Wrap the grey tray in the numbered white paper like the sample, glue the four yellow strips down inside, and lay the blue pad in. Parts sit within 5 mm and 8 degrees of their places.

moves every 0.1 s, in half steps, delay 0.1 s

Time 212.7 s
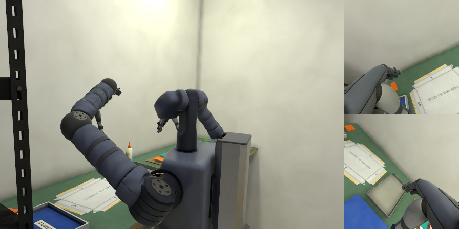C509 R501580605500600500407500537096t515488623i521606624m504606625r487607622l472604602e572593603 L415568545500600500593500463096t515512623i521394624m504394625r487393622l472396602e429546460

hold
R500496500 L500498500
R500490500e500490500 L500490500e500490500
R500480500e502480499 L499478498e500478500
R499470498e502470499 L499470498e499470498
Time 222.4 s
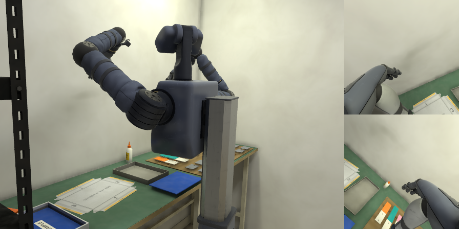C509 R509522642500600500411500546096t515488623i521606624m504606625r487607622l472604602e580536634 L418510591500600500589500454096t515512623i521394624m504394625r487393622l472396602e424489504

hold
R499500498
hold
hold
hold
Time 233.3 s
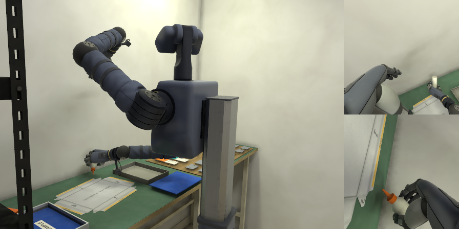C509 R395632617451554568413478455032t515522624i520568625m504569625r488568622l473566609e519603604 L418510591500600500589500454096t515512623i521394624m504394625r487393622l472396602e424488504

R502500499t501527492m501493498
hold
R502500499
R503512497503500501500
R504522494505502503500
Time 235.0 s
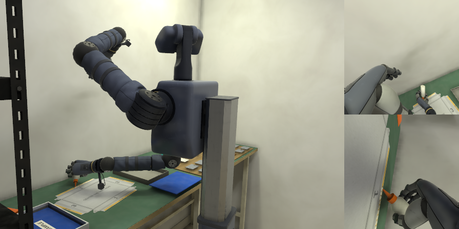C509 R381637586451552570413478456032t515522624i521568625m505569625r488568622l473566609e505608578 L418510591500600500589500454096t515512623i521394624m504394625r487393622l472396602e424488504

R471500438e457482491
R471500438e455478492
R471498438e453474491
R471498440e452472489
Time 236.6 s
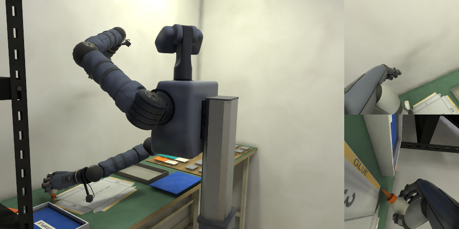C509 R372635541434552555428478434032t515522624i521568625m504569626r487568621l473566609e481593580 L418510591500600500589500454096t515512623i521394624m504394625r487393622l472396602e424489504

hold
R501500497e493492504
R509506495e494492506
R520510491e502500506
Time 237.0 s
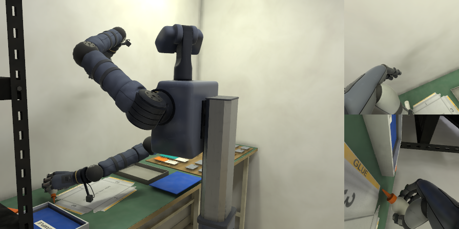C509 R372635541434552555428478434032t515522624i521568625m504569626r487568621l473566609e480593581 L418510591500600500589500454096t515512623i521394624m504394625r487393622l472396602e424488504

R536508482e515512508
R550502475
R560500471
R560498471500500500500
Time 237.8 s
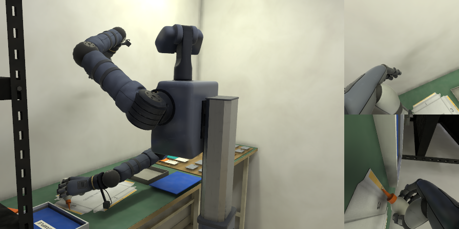C509 R394636530434552554428478434032t515522624i521568625m504569626r487568621l473566609e490600583 L418510591500600500589500454096t515512623i521394624m504394625r487393622l472396602e424489504

R558500472
R554498473
R544492479
R533488487502498499500
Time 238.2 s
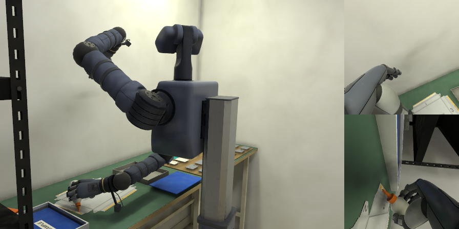C509 R406636524434552554428478434032t515522624i521568625m504569626r487568621l473566609e496604582 L418510591500600500589500454096t515512623i521394624m504394625r487393622l472396602e424489504

R534490501506492494500
R544492512511486488500
R548496518512484485500
R550500517512484485500
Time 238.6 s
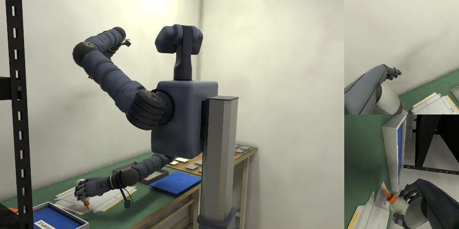C509 R415634524434553552432486428032t515522624i521568625m504569626r487568621l473566609e500604586 L418510591500600500589500454096t515512623i521394624m504394625r487393622l472396602e424489504

R549502515512484485500e508486544
R545504514512486485500
R531508517508492491500
R518512523503498497500
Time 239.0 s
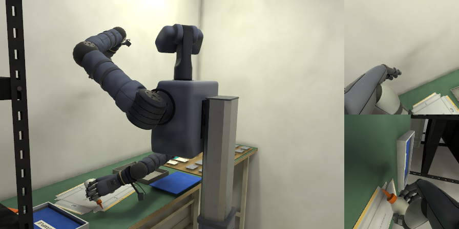C509 R425635528434556549440499420032t515522624i521568625m504569626r487568621l473566609e503602596 L418510591500600500589500454096t515512623i521394624m504394625r487393622l472396602e424488504

R519508538
R527502554
R530500564500500500500e534482558
R530500564t502527492m500493498r501496499e534478558
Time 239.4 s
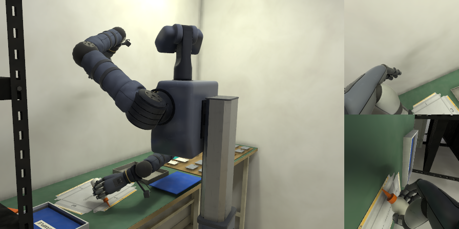C509 R430637537434556550440500420032t515522624i521568625m504569626r487568621l473566609e508600604 L418510591500600500589500454096t515512623i521394624m504394625r487393622l472396602e424488504

R529500562e539476554
R529500562e543474551
R531500561e543472551
R531500561e544468549
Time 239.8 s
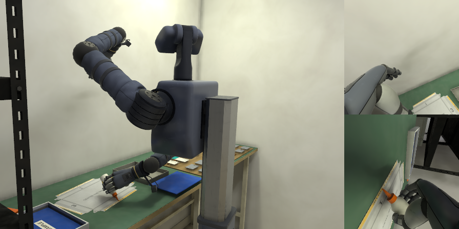C509 R438637553434556549440500420032t516522624i521568625m504569626r488568621l473566609e520593619 L418510591500600500589500454096t515512623i521394624m504394625r487393622l472396602e424489504

R529498562
R529498562
R530500564
R532500563
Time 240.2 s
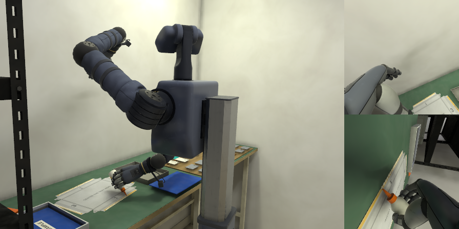C509 R444636565434556549440500420032t516522624i521568625m504569626r488568621l473566609e528588626 L418510591500600500589500454096t515512623i521394624m504394625r487393622l472396602e424488504

R531500561
R528498558e541456533
R522494545
R513488533502500499500
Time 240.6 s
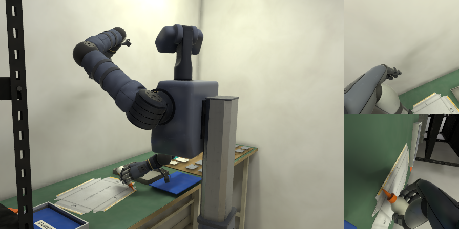C509 R450636578434556549440500420032t516522624i521568625m504569626r488568621l473566609e538578634 L418510591500600500589500454096t515512623i521394624m504394625r487393622l472396602e424488504

R495488535511498494500
R479492543521494489500
R474498547527492487500
R474500549527492487500
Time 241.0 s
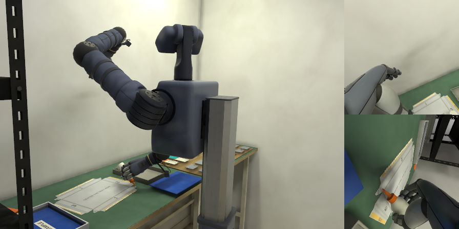C509 R448634588435554554444515418032t516522624i521568625m504569626r488568621l473566609e538570638 L418510591500600500589500454096t515512623i521394624m504394625r487393622l472396602e424488504

R479504549525492487500
R481504544523492488500
R488502527515496493500
hold
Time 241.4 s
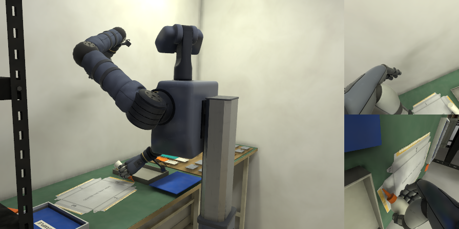C509 R444635598437550559450532420032t516522624i521568625m504569626r488568621l473566609e534566641 L418510591500600500589500454096t515512623i521394624m504394625r487393622l472396602e424488504

R500500500502500499500
hold
hold
R501500496501494502500
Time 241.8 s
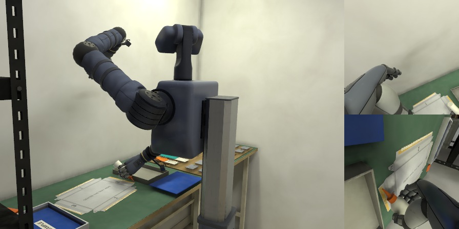C509 R444635598437550560450533420032t516522624i521568625m504569626r488568621l473566609e534566641 L418510591500600500589500454096t515512623i521394624m504394625r487393622l472396602e424488504

R500498494501488504500
R502498493503482508500
R502500493503478509500
R496506499502486506500
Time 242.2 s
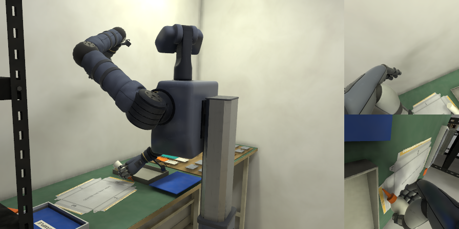C509 R444635596429546553458533415032t516522624i521568625m504569626r488568621l473566609e535565641 L418510591500600500589500454096t515512623i521394624m504394625r487393622l472396602e424488504

R484510508e485498501
R463508517
R447502524t500527492i499483495r500497499
R442498528
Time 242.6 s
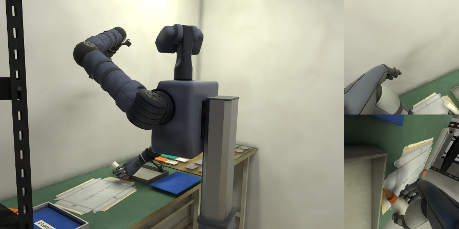C509 R438637599426545551461533414032t516522624i521568625m504569626r488568621l473566609e533565641 L418510591500600500589500454096t515512623i521394624m504394625r487393622l472396602e424488504

R442498528
R444498527
R444498527
R443498526
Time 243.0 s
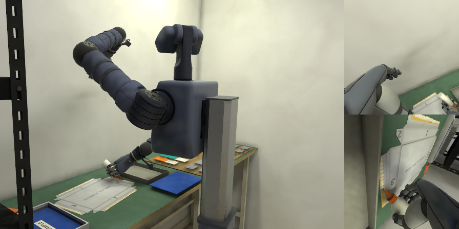C509 R424636606426545551461532414032t515522624i521568625m504569626r488568621l473566609e524564641 L418510591500600500589500454096t515512623i521394624m504394625r487393622l472396602e424488504

R444500527
R442500528
R445496525
R458492520
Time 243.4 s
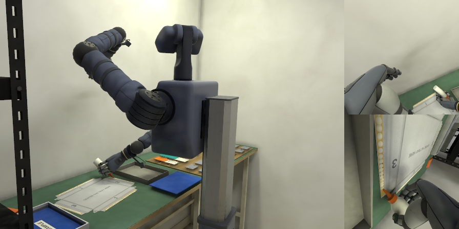C509 R412637611426545551461532414032t515522624i521568625m504569626r488568621l473566609e517563640 L418510591500600500589500454096t515512623i521394624m504394625r487393622l472396602e424488504

R473486513
R487476506
R498470501
R502480499
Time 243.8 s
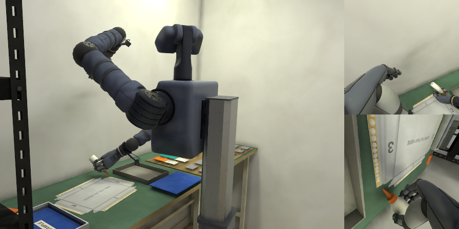C509 R407633614426545551461532414032t515522624i521568625m504569626r488568621l473566609e512560640 L418510591500600500589500454096t515512623i521394624m504394625r487393622l472396602e424488504

R500492500
hold
hold
R500484500498504501500
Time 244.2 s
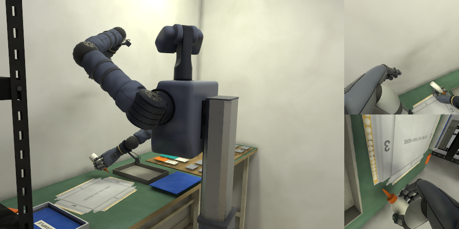C509 R407631614426545551461532414032t515522624i521568625m504569626r488568621l473566609e512558641 L418510591500600500589500454096t515512623i521394624m504394625r487393622l472396602e424488504

R500472500494510502500
R500476500489520504500e503498501
R500488500484528503500e503514497
R498494501482530504500e506524494
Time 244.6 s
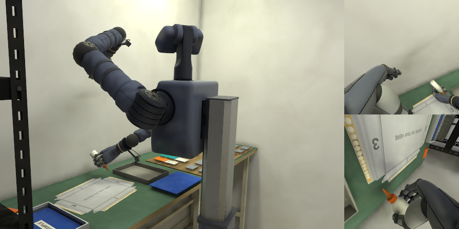C509 R407627615433548557448525418032t515522624i521568625m504569626r488568621l473566609e512558641 L418510591500600500589500454096t515512623i521394624m504394625r487393622l472396602e424489504

R498496501482530504500
R498496501482530504500
R499496503482528504500
R499494504480528503500
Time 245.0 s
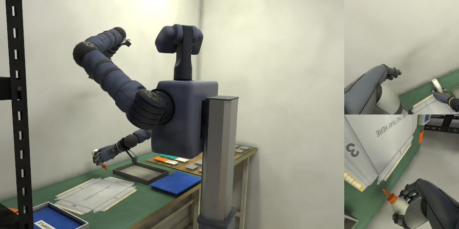C509 R407627615444554563432514428032t515522624i521568625m504569626r488568621l473566609e513562639 L418510591500600500589500454096t515512623i521394624m504394625r487393622l472396602e424488504

R500494506477528501500
R501494508477526501500
R501494508477526499500
R501494508477526499500
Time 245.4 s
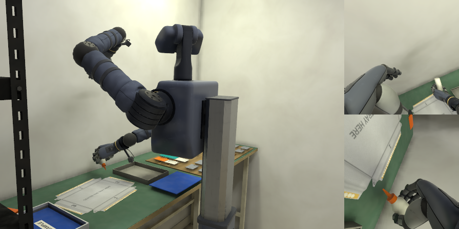C509 R408626617458566562417501444032t515522624i521568625m504569626r488568621l473566609e513565638 L418510591500600500589500454096t515512623i521394624m504394625r487393622l472396602e424488504

R501494508477526499500
R504494511474524498500
R504494513474522498500
R504494518472520499500
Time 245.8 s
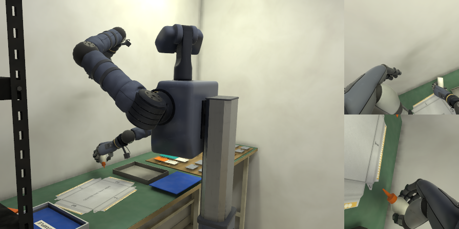C509 R409625619469577556409493459032t515522624i521568625m504569626r488568621l473566609e514566638 L418510591500600500589500454096t515512623i521394624m504394625r487393622l472396602e424488504

R504494518470520499500
R505494520471520501500e509488508
R506494519472520499500
R507494521470520499500
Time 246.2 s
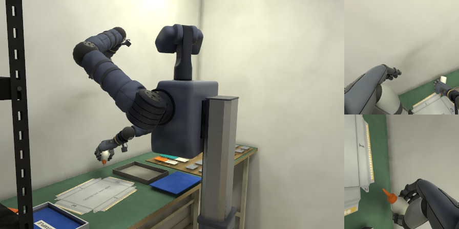C509 R410625623478589540403485479032t515522624i521568625m504569626r488568621l473566609e516564640 L418510591500600500589500454096t515512623i521394624m504394625r487393622l472396602e424488504

R508494523469518502500
R511496526470516504500
R511494528470516504500
R512496530469516502500
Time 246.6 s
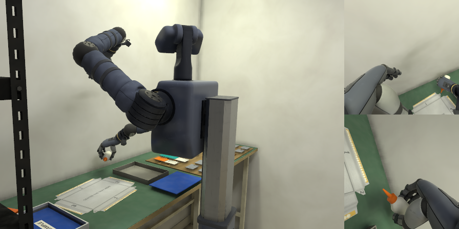C509 R412624627480595523402481494032t515522624i521568625m504569626r488568621l473566609e520563641 L418510591500600500589500454096t515512623i521394624m504394625r487393622l472396602e424488504

R511496528470516504500
R512496530468516506500
R515498531468516506500
R513496533470516506500
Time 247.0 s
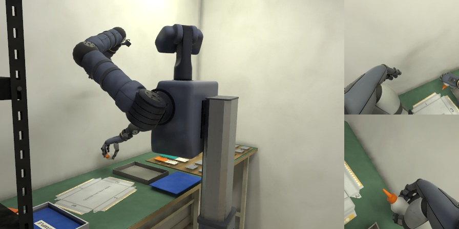C509 R415624634477597499404477513032t515522624i521568625m504569626r488568621l473566609e526560643 L418510591500600500589500454096t515512623i521394624m504394625r487393622l472396602e424488504

R515496533471516508500
R516498535470516510500
R518498536470514510500
R518498536470514510500
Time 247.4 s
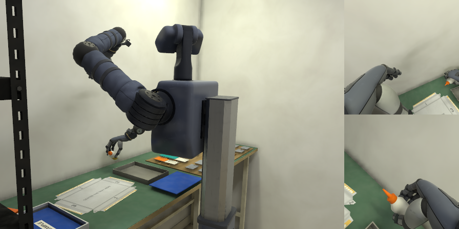C509 R419623641469593480408476530032t515522624i521568625m504569626r488568621l473566609e531557644 L418510591500600500589500454096t515512623i521394624m504394625r487393622l472396602e424488504

R517498537470516512500
R518500536470518512500
R519500538472518511500
R519500538473518513500
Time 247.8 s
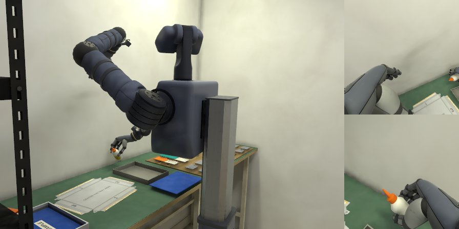C509 R422623648459585467414476545032t515522624i521568625m504569626r488568621l473566609e534556644 L418510591500600500589500454096t515512623i521394624m504394625r487393622l472396602e424488504

R521500537473520515500
R521500537473520515500
R521498537473520515500
R520498540475520515500i499483494m500492497r500498500
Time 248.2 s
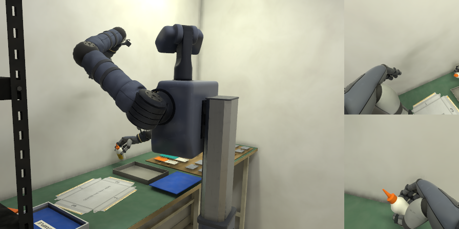C509 R426622657442570457426478564032t515522624i521568625m504569626r488568621l473566609e543570638 L418510591500600500589500454096t515512623i521394624m504394625r487393622l472396602e424488504

R520498540475520515500
R521500537475522515500
R521500537478524516500
R522500539478524516500
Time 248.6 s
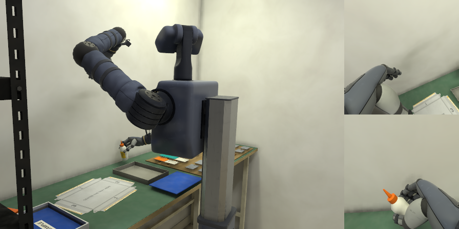C509 R431622666428554457440483578032t514522624i520568625m504569625r488569622l473566609e547578633 L418510591500600500589500454096t515512623i521394624m504394625r487393622l472396602e424488504

R521500537478524516500e510542467
R521500537480524515500t502527492r500496499e507542466
R520502535479524513500e504534469
R518502534479522513500e499530473
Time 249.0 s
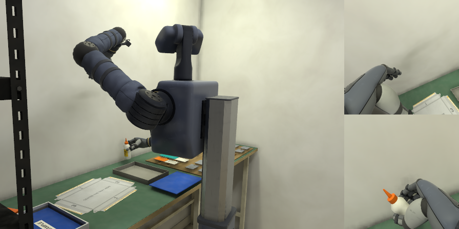C509 R435622674416540463455489589032t515522624i520568625m504569625r487568622l473566609e549584628 L418510591500600500589500454096t515512623i521394624m504394625r487393622l472396602e424488504

R516506528483520512500e495530472
R511516520488514508500e492528475
R506522511494508506500e487524479
R501514504497504503500e490514489
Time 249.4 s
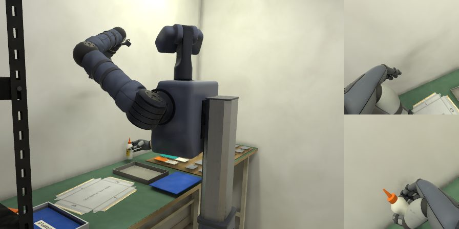C509 R438624679409530470467497594032t515521624i520568625m504569625r487568622l473566609e548591622 L418510591500600500589500454096t515512623i521394624m504394625r487393622l472396602e424488504

R501504502
hold
hold
hold
hold
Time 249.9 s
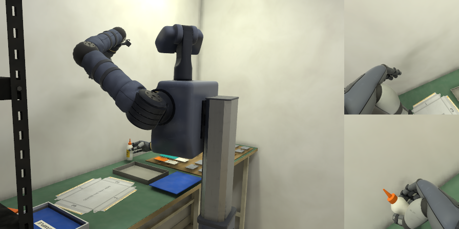C509 R438625680409528470469498595032t515521624i520568625m504569625r487568622l473566609e546593620 L418510591500600500589500454096t515512623i521394624m504394625r487393622l472396602e424488504

R499498498
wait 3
R499508498501500497500
R497516499
R497516499501500497500
